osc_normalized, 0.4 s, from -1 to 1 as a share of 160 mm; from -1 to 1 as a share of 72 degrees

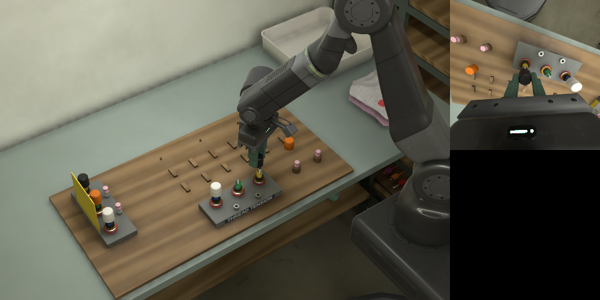R 419 217 894, 1 0 -100, -39 92 0, 26. Base. Camera -524 936 2091, 59 -39 -70, -55 -83 0

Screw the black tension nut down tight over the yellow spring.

[-0.030, -0.010, -0.037, 0.000, 0.000, 0.000, 0.60, 0.000, 0.000, 0.000]
